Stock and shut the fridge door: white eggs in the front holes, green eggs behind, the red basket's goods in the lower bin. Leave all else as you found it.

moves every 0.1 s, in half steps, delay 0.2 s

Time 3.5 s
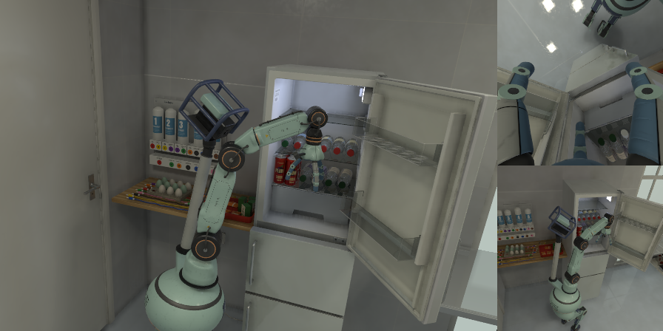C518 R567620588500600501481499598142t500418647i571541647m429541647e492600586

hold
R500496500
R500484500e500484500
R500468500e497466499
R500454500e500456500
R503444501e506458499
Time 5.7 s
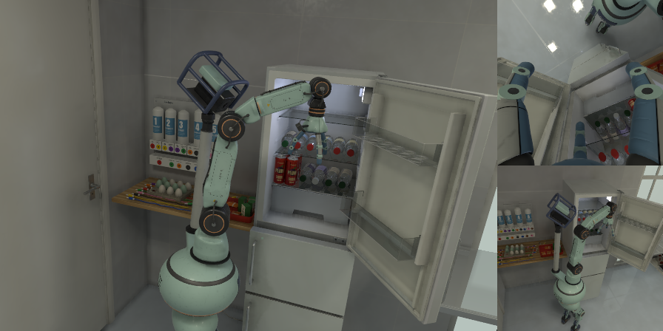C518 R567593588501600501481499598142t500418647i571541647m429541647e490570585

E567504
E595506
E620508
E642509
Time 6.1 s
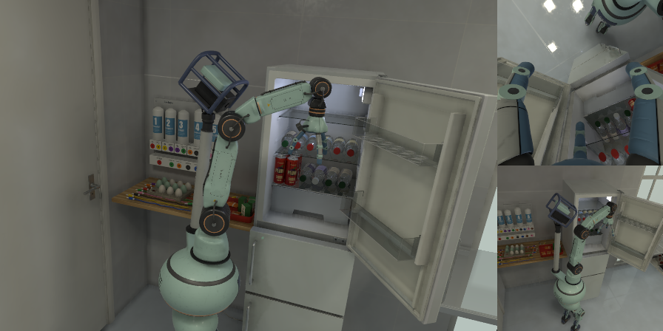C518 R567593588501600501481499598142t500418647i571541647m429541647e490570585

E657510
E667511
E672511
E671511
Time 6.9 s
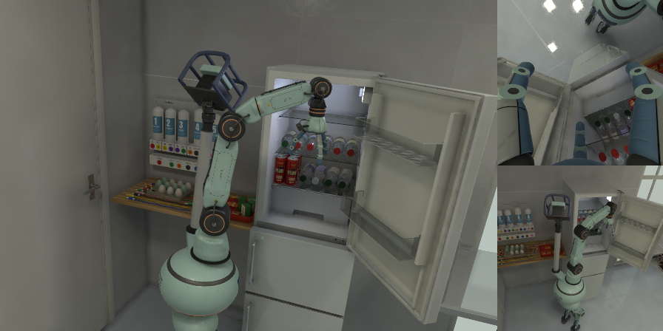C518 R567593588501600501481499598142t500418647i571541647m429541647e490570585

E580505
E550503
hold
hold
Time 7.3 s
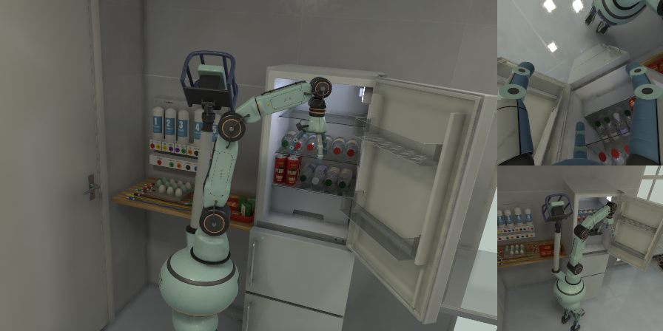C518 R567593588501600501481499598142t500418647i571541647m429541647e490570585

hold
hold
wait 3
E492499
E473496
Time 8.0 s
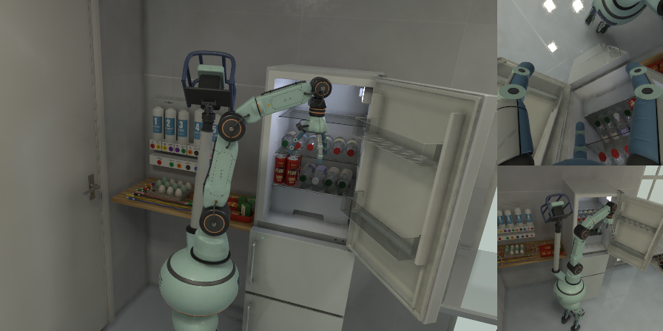C518 R567593588501600501481499598142t500418647i571541647m429541647e490570585

E446493
E416488
E388485
E366481
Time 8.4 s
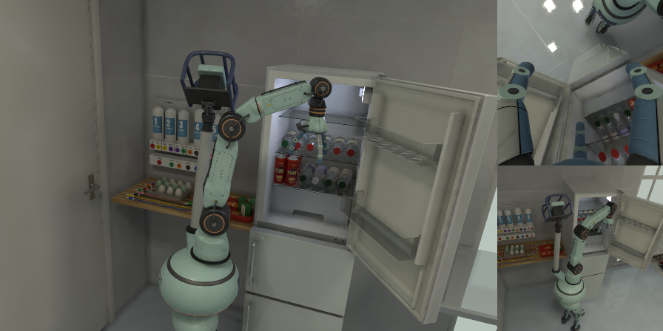C518 R567593588501600501481499598142t500418647i571541647m429541647e490570585

E348479
E337478
E334477
E337478
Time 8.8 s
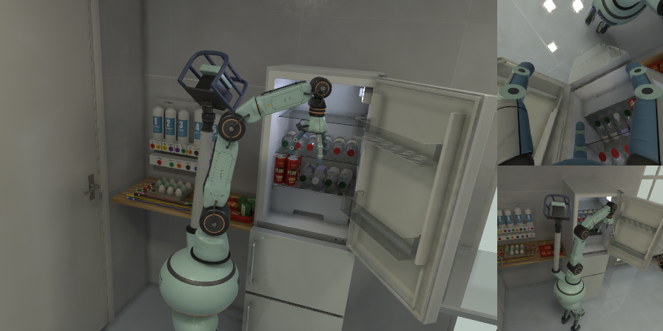C518 R567593588501600501481499598142t500418647i571541647m429541647e490570585

E348479
E365481
E388485
E417489
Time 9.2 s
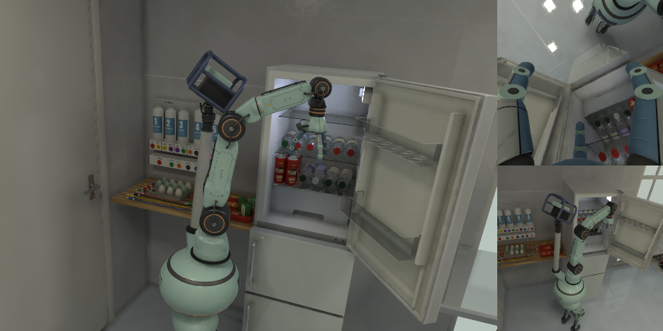C518 R567593588501600501481499598142t500418647i571541647m429541647e490570585

E449493
hold
hold
hold
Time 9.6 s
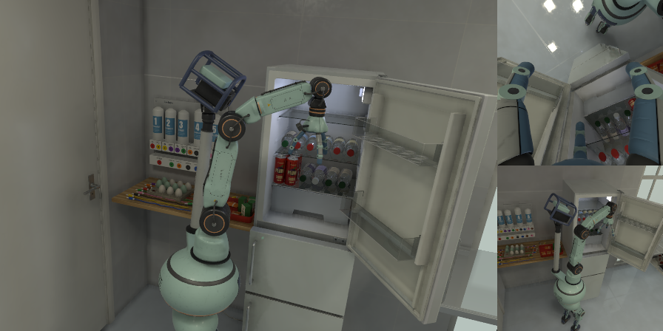C518 R567593588501600501481499598142t500418647i571541647m429541647e490570585

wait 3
Rt500503500i504503498m503498500
Rt500505501i516509490m508496502
Rt500506501i520512487m522487506
Rt500507501i519511486m522487505
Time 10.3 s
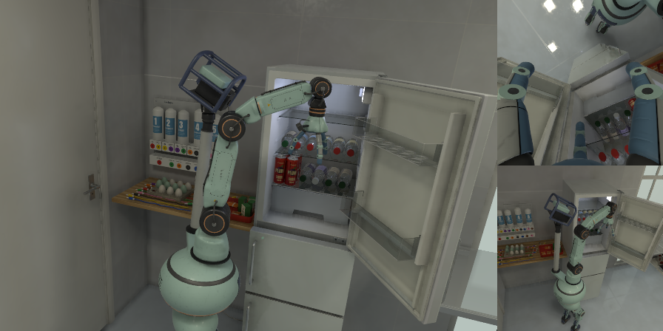C518 R567593588501600501481499598142t500419647i571541646m430540647e490570585

Rt500507501i514508487m522487503
Rt500507500m522487500
Rt500507500m521488499
Rt500506500m519489498
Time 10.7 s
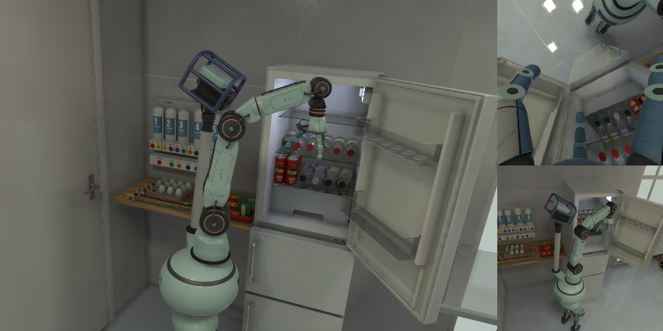C518 R567593588501600501481499598140t500427648i593554632m453527652e490570585

Rt500507500m517490498
Rt500507499m516491497
Rt500507499m515491496
Rt500508498m512493496
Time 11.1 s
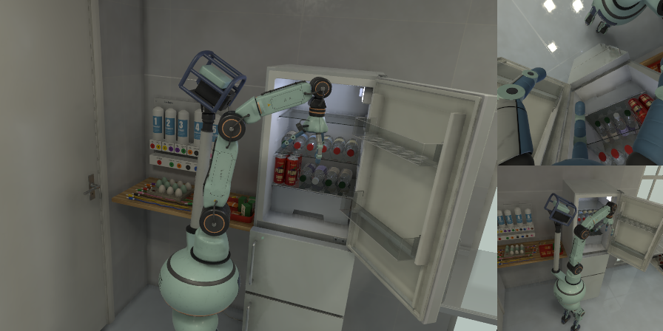C518 R567593588501600501481499598119t500436648i597556627m476514651e490570585

Rt500507499m508496498
Rt500503499m504498499 B499501506
B496502516
Rt500499500 B493503528
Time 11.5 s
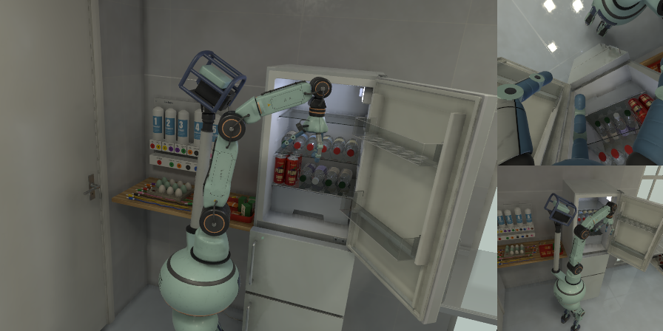C518 R567593588501600501481499598101t500446646i597556627m491505647e490570585

B490503539
B488504549
B485505557
B484506565
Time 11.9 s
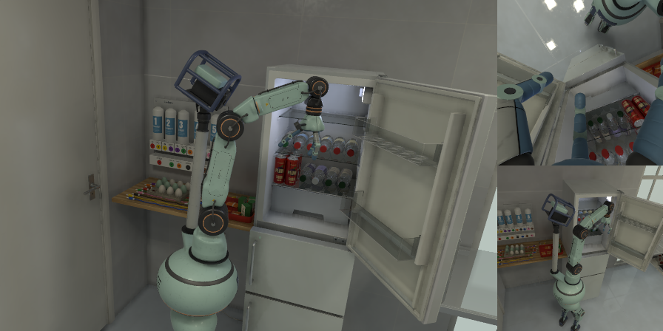C518 R564593595501600501474499597100t500446646i597556627m493504647e487570587

B482507571
B481507575
B480507578
B481506578
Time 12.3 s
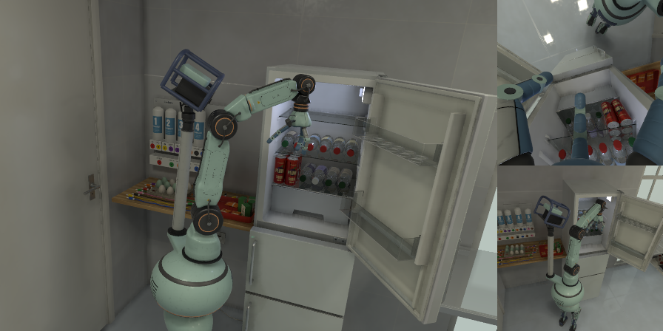C518 R553593611500600501456500590100t500446646i597556627m493504647e479570589

B481506578
B481506575
B482507571
B484506564
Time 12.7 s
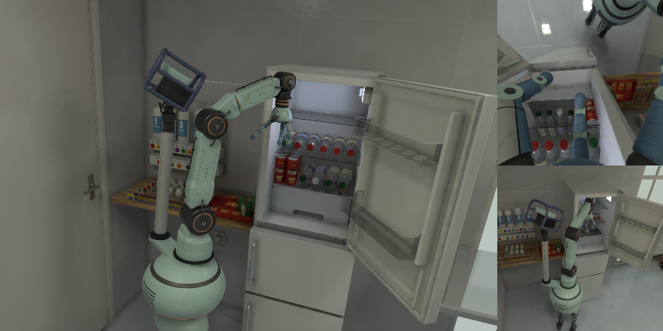C518 R536593628500600501436500577100t500446646i597556627m493504647e470570589

B486505556
B488504548
B491504539
B493503528
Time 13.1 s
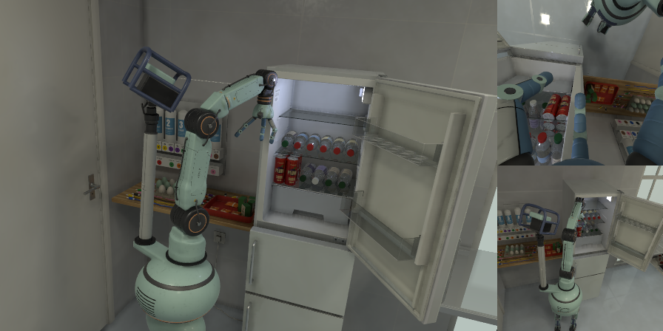C518 R517593640500600501421500562100t500446646i597556627m493504647e460570587

B496502516
B499501507
B501501509
B502502520
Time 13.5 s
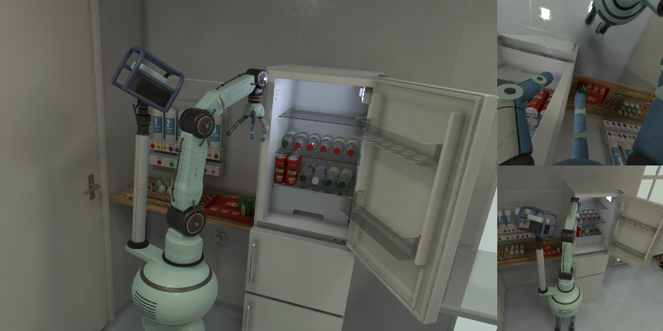C518 R510593643500600501417500556100t500446646i597556627m493504647e458570586

B503503534
B504505546
B505506556
B506507564
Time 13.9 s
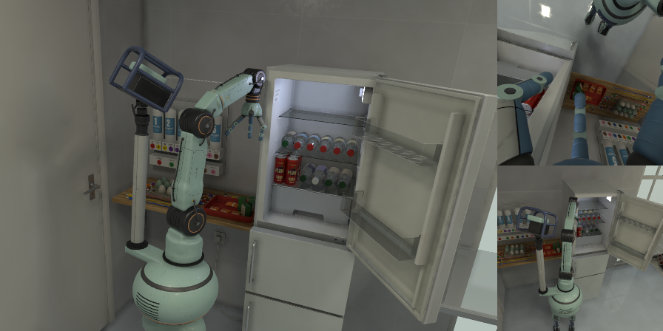C518 R506593647500600501414499551100t500446646i597556627m493504647e457570588

B506508571
B506508575
B507508576
B507508575
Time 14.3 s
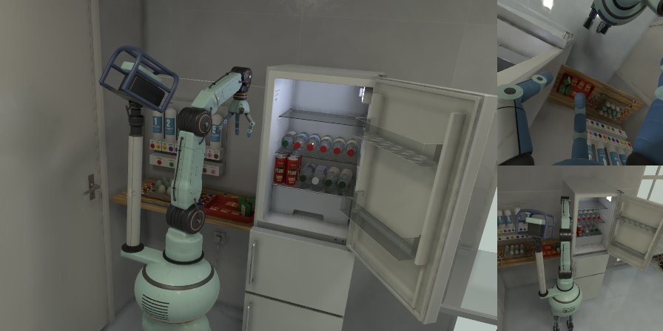C518 R489593662500600501405500531100t500446646i597556627m493504647e453570593

B506508571
B506508566
B505507558
B504505549
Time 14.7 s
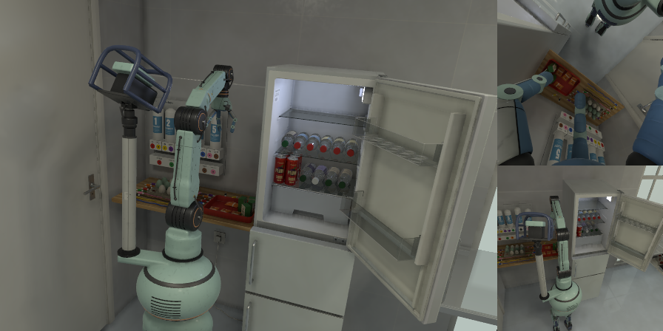C518 R471593671500600501401500512100t500446646i597556627m493504647e450570597

B503504537
B502502524
B501501511
hold
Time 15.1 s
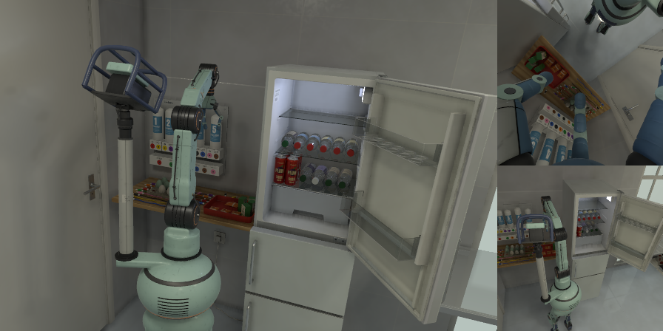C518 R455593676500600501400500496100t500446646i597556627m493504647e446570599

hold
hold
hold
R492520516502496499500
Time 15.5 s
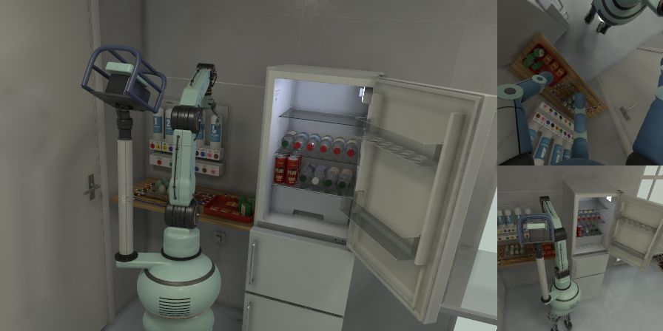C518 R454593676499600501400499495100t500446646i597556627m493504647e445570599

R482542535503492497500
R474560552503488497500
R468568560506486498500
R467572563507486497500
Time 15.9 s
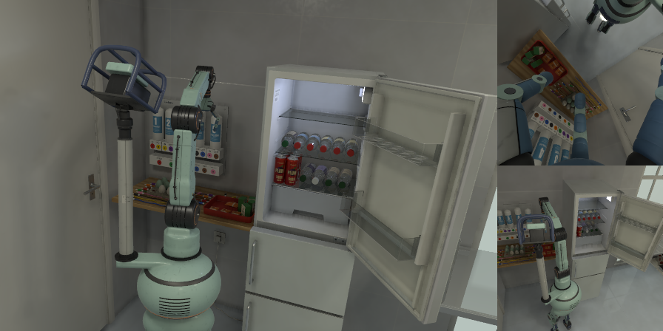C518 R452597679500600502400501492100t500446646i597556627m493504647e445570600

R467574563507486495500
R468574565507486495500
R468574565507486497500
R468576565506486498500
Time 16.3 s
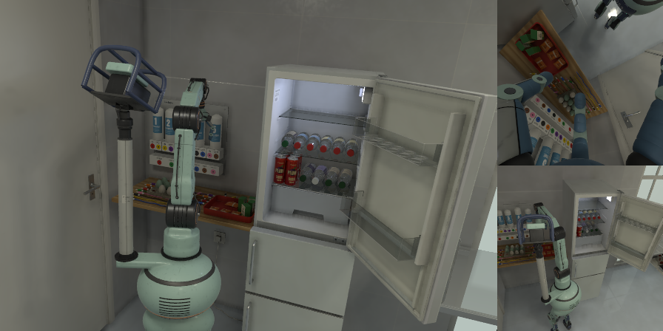C518 R445613693503600505402504482100t500446646i597556627m493504647e445571605

R468576565506486498500
R468574565507486497500
R467574563507484497500
R467576563507484495500
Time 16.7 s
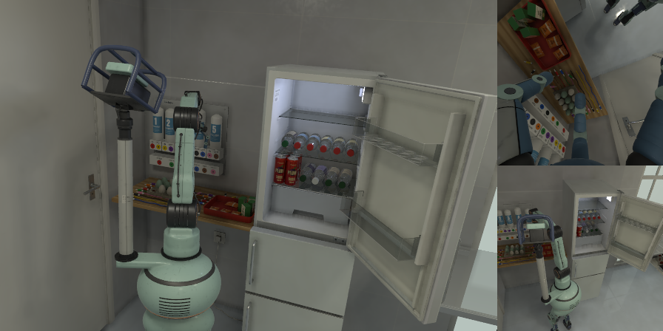C518 R437631708505599510405508471100t500446646i597556627m493504647e443575617

R467574563507486495500
R466574566507486497500
R466576566507486497500
R468574565507486497500
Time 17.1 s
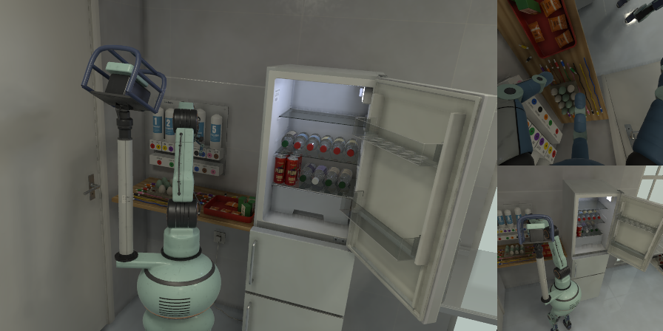C518 R431645720507599514408512462100t500446646i597556627m493504647e440578626

R468574565507486497500
R468576565507486497500
R469574562507486495500
R469574562507484495500
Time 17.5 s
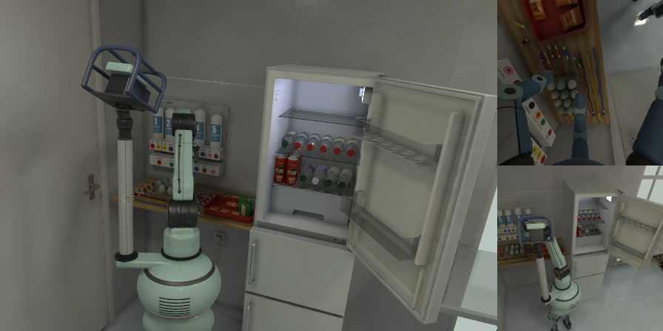C518 R424661734507598519413516453100t500446646i597556627m493504647e436585639

R468574565507484497500
R468574565507486497500
R468574565507486497500
R469572562507486497500
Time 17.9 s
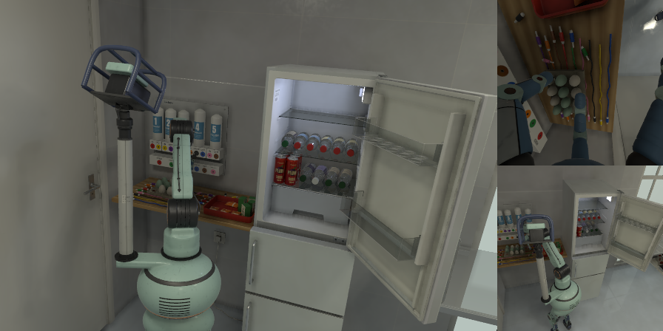C518 R417678748508597524419521444100t500446646i597556627m493504647e432596651

R473566556506488498500
R479552545506490498500
R486538534506492498500
R492518518
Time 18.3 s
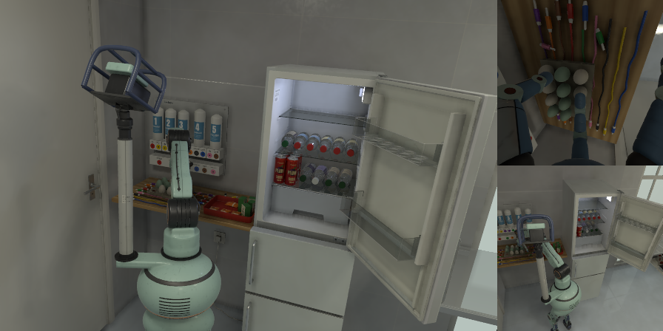C518 R410693761508596528426525438100t500446646i597556627m493504647e427610663

R496506506
hold
hold
R492520497
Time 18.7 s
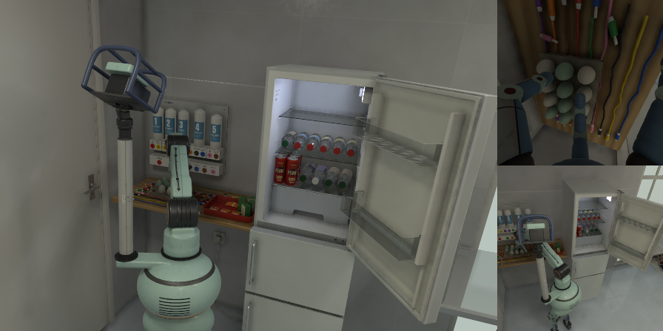C518 R408698766508595531428527436100t500446646i597556627m493504647e425616666

R484542493
R483554494
R485552495
R490550496
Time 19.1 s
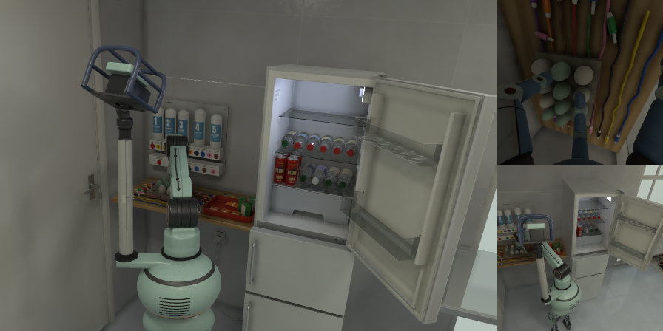C518 R406703765508595531428527436100t500446646i597556627m493504647e424617667

R495544498
R500538500
R503534501
R503526501
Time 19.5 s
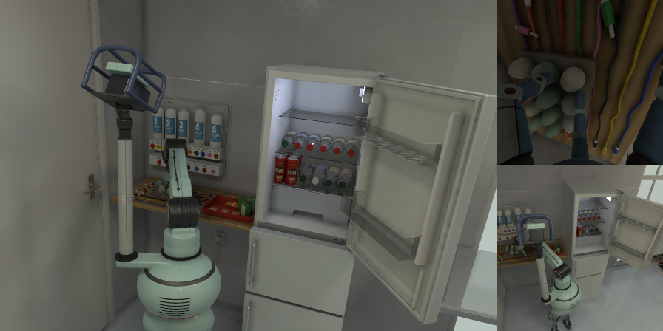C518 R403714765508595531428527436100t500446646i597556627m493504647e423622669

R503514503
R503508501m500499500
R503504501
Rm500497499
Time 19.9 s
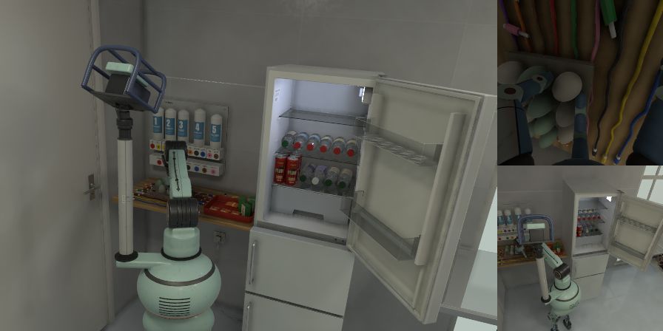C518 R404719765508595531428527436100t500446646i597556627m493505647e422624670

Rm500496499
Rt500509500m498498499
Rm500497499
Rm500497500
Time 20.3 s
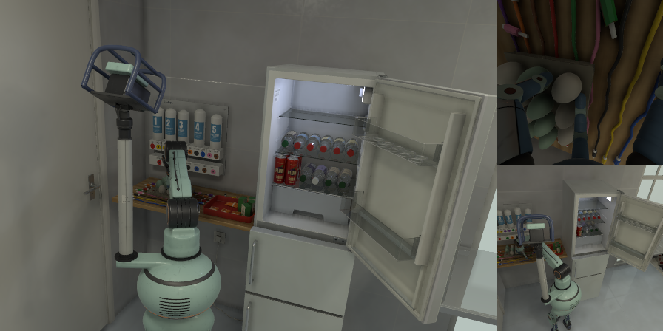C518 R404719765508595531428527436100t500446646i597556627m493505647e423624670

Rt500509500m502495500
Rt500512499
Rt500513499m502494499
Rt500513498m503492497
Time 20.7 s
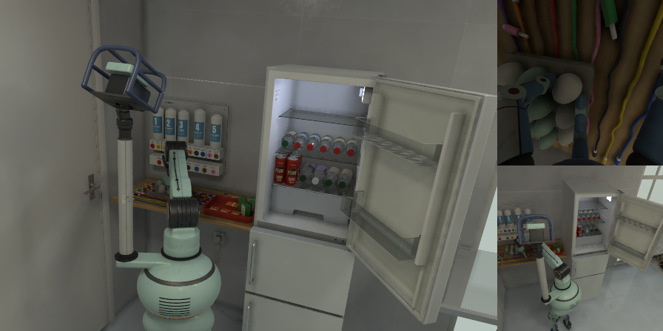C518 R404719765508595531428527436097t500452647i597556627m492505647e423624670

R500504500498500501500m504490496
hold
R497504499
hold
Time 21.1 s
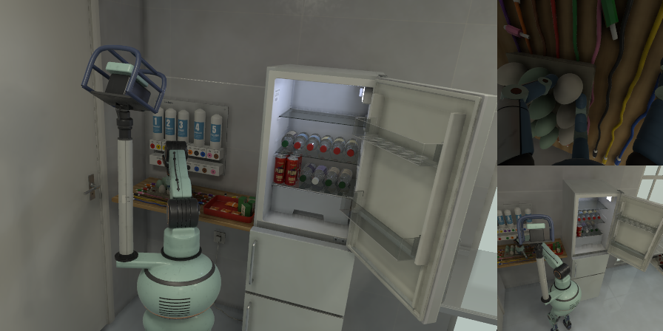C518 R404719765508595531428527436096t500454647i597556627m492506648e423624670

hold
R499490498
R499474498
R498454501
R498438501
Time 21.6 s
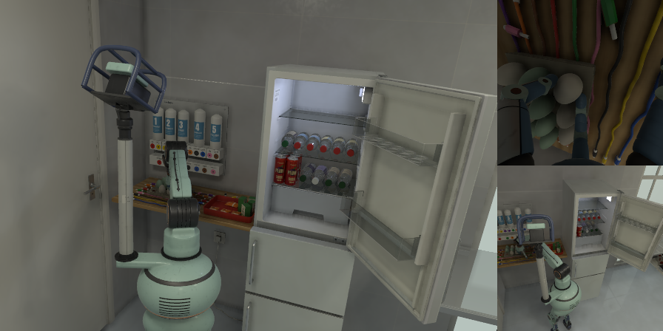C518 R404718765508595530428526436096t500454647i597556627m492507648e423624670

R500420500
R503406497
R510400487502502499500
R516398476504504498500
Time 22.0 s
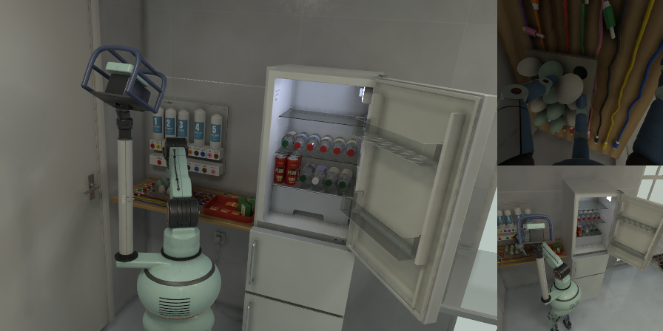C518 R404705765507595531428526436096t500455647i597556627m492507648e424618667

R525404462504504500500
R532408450504506500500
R534410445506506500500
R536412444506506500500
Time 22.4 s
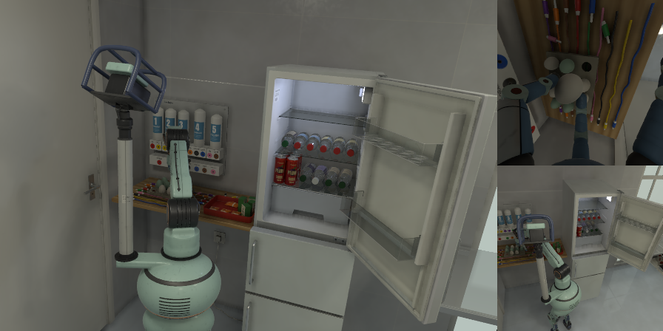C518 R408684760508594533427528438096t500455647i597556627m492507648e427605659

R536414444506506500500
R537412446506506500500
R537414446506506500500
R537414446506508500500
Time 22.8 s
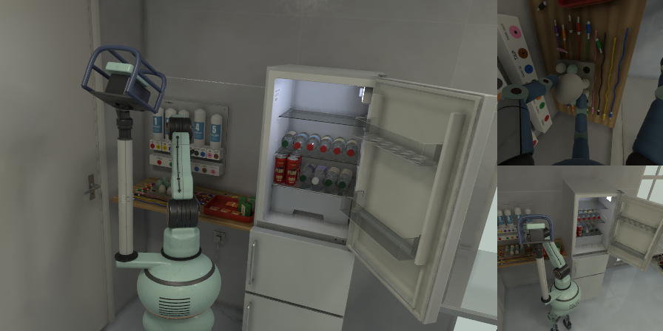C518 R415665748509592538424531443096t500455647i597556627m492507648e432589643

R536412444506508500500
R536412444506506500500
R536412444506506500500
R536414444504506500500
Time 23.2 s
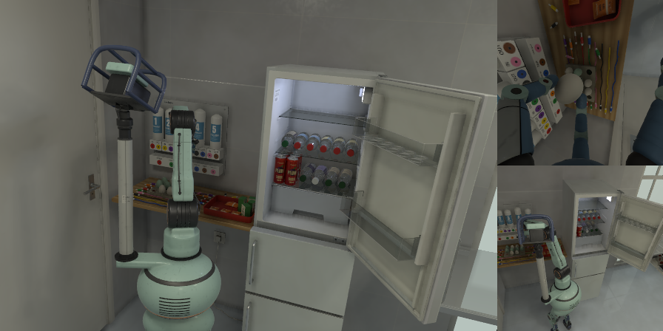C518 R423646737511590542421534449096t500455647i597556627m492507648e437579627

R537414446506506500500
R536412444506508500500
R536414444506508500500
R536412444506506500500
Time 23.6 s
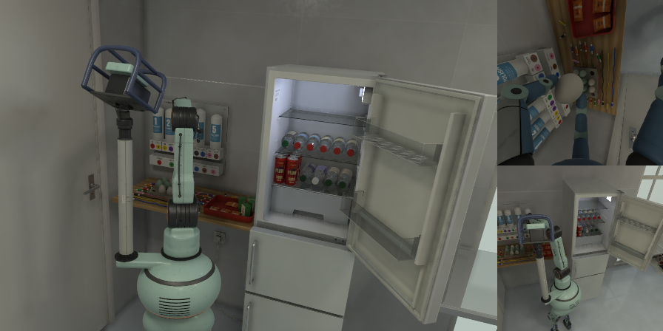C518 R432627725513588546419536454096t500455647i597556627m492507648e442573611

R537414446506506500500
R535414447506506500500
R536412444507506501500
R536412444507508501500
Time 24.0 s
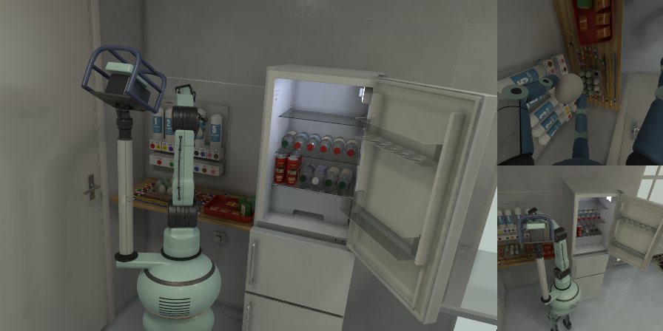C518 R439608713515585550417538460096t500455647i597556627m492507648e444570597

R536412444506508500500
R537414446506506500500
R537416446506506500500
R536412444506508500500
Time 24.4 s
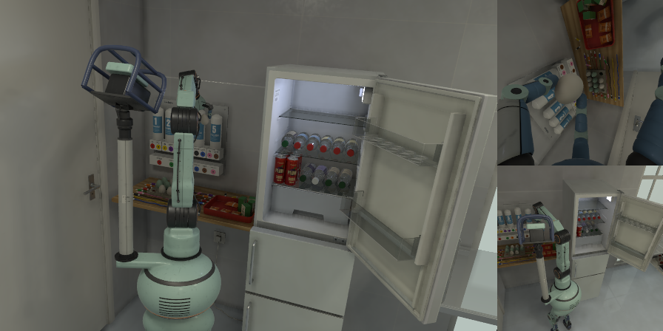C518 R447589701517582554415540466096t500455647i597556627m492507648e446570587

R536414444506508500500
R537414446506506500500
R535416447506506500500
R537414446508508499500
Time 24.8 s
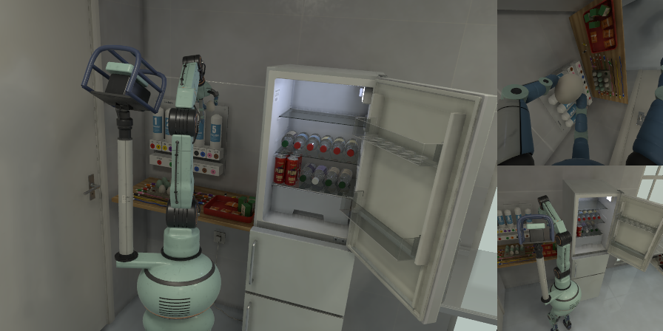C518 R455570689519580557413541473096t500455647i597556627m492507648e445570582

R535416447508506499500
R532424452506506500500
R527438461504506500500
R519456473503504501500
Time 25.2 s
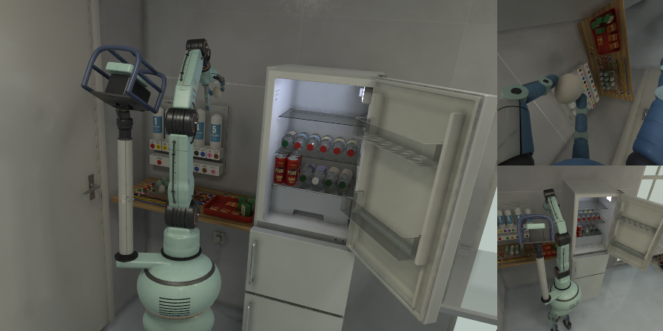C518 R463551677522576561412543479096t500455647i597556627m492507648e444570584

R510474487502502499500
R505492496
R500500500
hold
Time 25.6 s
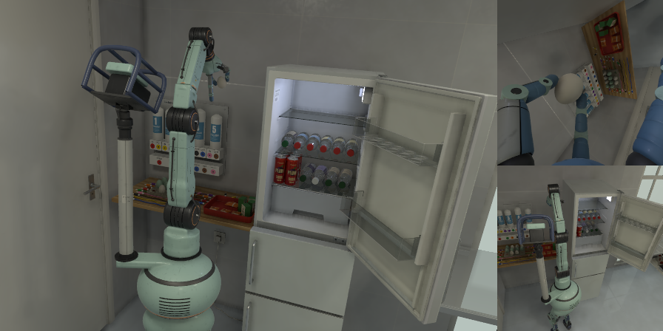C518 R468541671524575562411543482096t500455647i597556627m492507648e444570591

B500500499
B498498494
B493495485
B488492474
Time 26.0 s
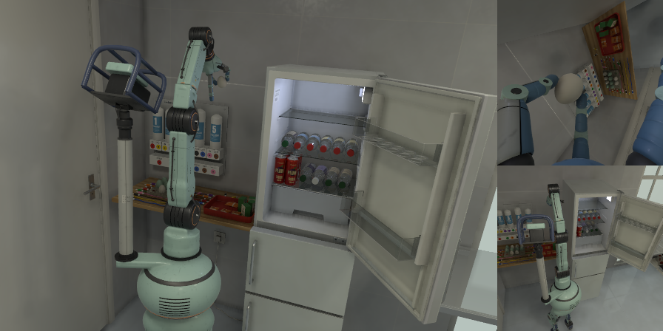C518 R468541671524575562411543482096t500455647i597556627m492507648e444570591

B484488463
B480485453
B476483444
B472481436
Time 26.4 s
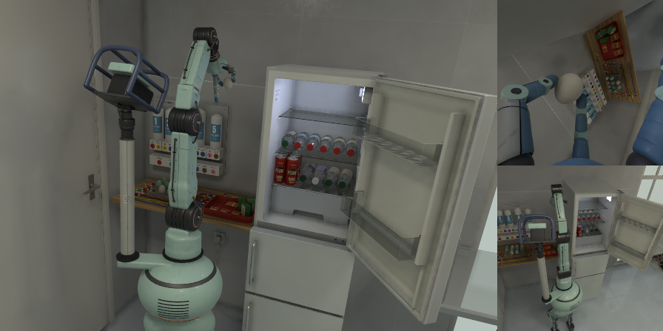C518 R477541665528575560410543489096t500455647i597556627m492507648e447570587

B469480431
B467478426
B466477423
B465477421
